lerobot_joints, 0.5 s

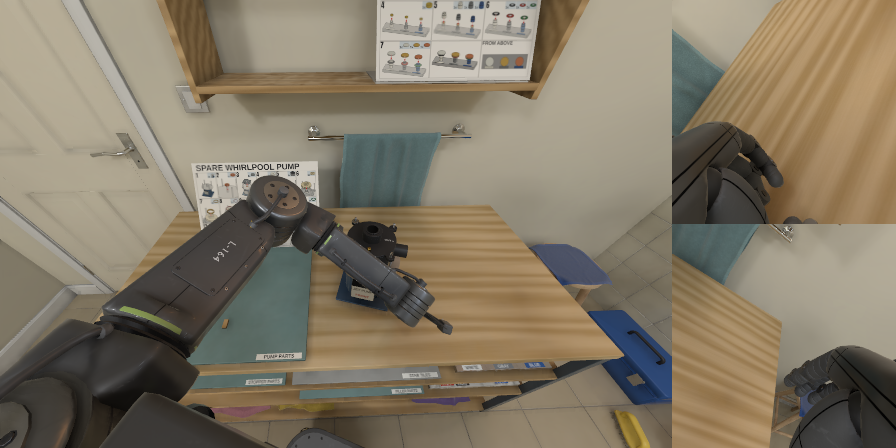R joints 26 108 -4 120 98 -69 29, 419 -385 382, 0 0 -100, 100 0 0, 81, tips 13 -10 103, 18 89 104, 3 90 105, -11 90 102, -24 88 86. L joints 89 6 -120 101 42 -66 107, 470 -66 54, 0 0 -100, -99 16 0, 15, tips 14 -20 90, 14 -59 91, 5 -36 62, -8 -34 56, -18 -33 50. Torso joints 716. Base. Head 18 42. Camera 133 24 613, 71 23 -67, 31 -95 0
{"right_j1.pos": 26.1, "right_j2.pos": 107.6, "right_j3.pos": -3.9, "right_j4.pos": 119.6, "right_j5.pos": 98.3, "right_j6.pos": -68.5, "right_j7.pos": 29.1, "right_grip.pos": 100, "right_thumb_x.pos": 12.5, "right_thumb_y.pos": -10.4, "right_thumb_z.pos": 103.3, "right_index_x.pos": 17.8, "right_index_y.pos": 89.0, "right_index_z.pos": 104.3, "right_middle_x.pos": 3.3, "right_middle_y.pos": 89.6, "right_middle_z.pos": 105.3, "right_ring_x.pos": -10.5, "right_ring_y.pos": 89.9, "right_ring_z.pos": 102.2, "right_little_x.pos": -23.7, "right_little_y.pos": 87.8, "right_little_z.pos": 85.8, "left_j1.pos": 89.1, "left_j2.pos": 6.0, "left_j3.pos": -119.8, "left_j4.pos": 101.1, "left_j5.pos": 41.5, "left_j6.pos": -66.0, "left_j7.pos": 107.1, "left_grip.pos": 18, "left_thumb_x.pos": 13.8, "left_thumb_y.pos": -20.0, "left_thumb_z.pos": 90.2, "left_index_x.pos": 14.0, "left_index_y.pos": -58.7, "left_index_z.pos": 91.5, "left_middle_x.pos": 5.3, "left_middle_y.pos": -36.4, "left_middle_z.pos": 62.3, "left_ring_x.pos": -8.1, "left_ring_y.pos": -34.1, "left_ring_z.pos": 55.6, "left_little_x.pos": -17.8, "left_little_y.pos": -32.9, "left_little_z.pos": 50.2, "t1.pos": 716.3, "forward.pos": 0.0, "left.pos": 0.0, "turn_left.pos": 0.0, "pan.pos": 17.9, "tilt.pos": 41.9}

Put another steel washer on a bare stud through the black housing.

{"right_j1.pos": 26.1, "right_j2.pos": 107.6, "right_j3.pos": -3.9, "right_j4.pos": 119.6, "right_j5.pos": 98.3, "right_j6.pos": -68.5, "right_j7.pos": 29.1, "right_grip.pos": 100, "right_thumb_x.pos": 12.5, "right_thumb_y.pos": -10.3, "right_thumb_z.pos": 103.3, "right_index_x.pos": 17.8, "right_index_y.pos": 89.0, "right_index_z.pos": 104.3, "right_middle_x.pos": 3.3, "right_middle_y.pos": 89.6, "right_middle_z.pos": 105.3, "right_ring_x.pos": -10.6, "right_ring_y.pos": 89.9, "right_ring_z.pos": 102.2, "right_little_x.pos": -23.7, "right_little_y.pos": 87.8, "right_little_z.pos": 85.8, "left_j1.pos": 87.7, "left_j2.pos": 6.4, "left_j3.pos": -120.1, "left_j4.pos": 100.4, "left_j5.pos": 40.0, "left_j6.pos": -65.6, "left_j7.pos": 107.1, "left_grip.pos": 19, "left_thumb_x.pos": 13.8, "left_thumb_y.pos": -19.9, "left_thumb_z.pos": 90.3, "left_index_x.pos": 13.9, "left_index_y.pos": -58.5, "left_index_z.pos": 91.6, "left_middle_x.pos": 5.3, "left_middle_y.pos": -36.9, "left_middle_z.pos": 62.1, "left_ring_x.pos": -8.1, "left_ring_y.pos": -34.1, "left_ring_z.pos": 55.7, "left_little_x.pos": -17.6, "left_little_y.pos": -32.6, "left_little_z.pos": 50.1, "t1.pos": 716.3, "forward.pos": 0.0, "left.pos": 0.0, "turn_left.pos": 0.0, "pan.pos": 17.9, "tilt.pos": 41.9}
